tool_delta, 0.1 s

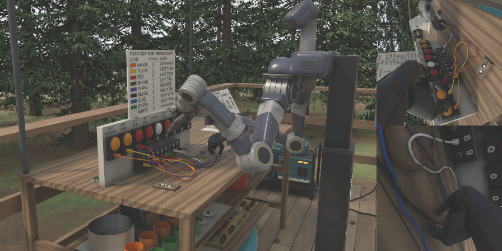R 151 540 1887, 10 87 49, -98 0 19, 11, tips 15 28 124, 16 65 125, 6 44 74, -10 41 65, -21 39 60. L -53 270 1258, -63 71 33, -46 0 -89, 13, tips 15 -27 124, 15 -67 126, 6 -44 74, -10 -41 66, -21 -39 59. Base. Camera 556, 0 20 98, 100 0 0

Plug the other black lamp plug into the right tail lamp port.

R497500493500500500501t500499500i499501500m500500500r500500501l501500500 L500500500500500500499t500500499i500500500m500500500r500500499l501501499 B500500500
